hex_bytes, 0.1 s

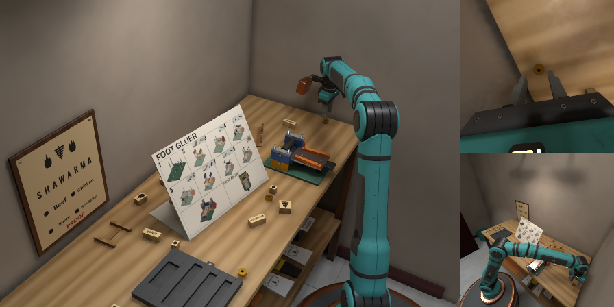R 442 1052 1792, 6 100 8, -58 10 -81, 41. Base. Camera 1110, 1 58 81, 100 -2 0

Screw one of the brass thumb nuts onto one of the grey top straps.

7FF8088568008008009FE800800800
